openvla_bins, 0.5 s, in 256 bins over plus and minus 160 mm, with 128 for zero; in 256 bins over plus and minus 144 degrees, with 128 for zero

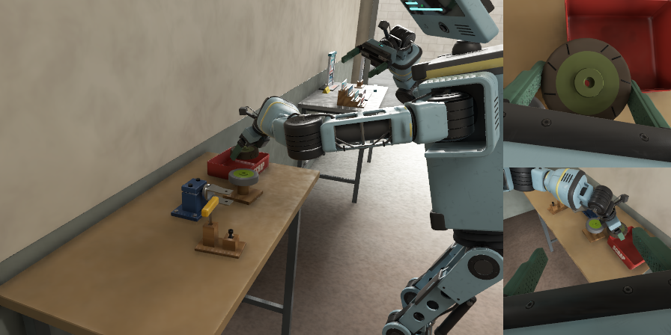R 354 -337 1320, -80 54 -28, -58 -56 59, 110. L -25 -53 1398, -45 61 65, 66 -27 70, 99. Base. Camera 593, 3 -93 -38

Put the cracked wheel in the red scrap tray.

128 128 128 128 128 128 255 122 108 184 128 131 129 209 128 128 128
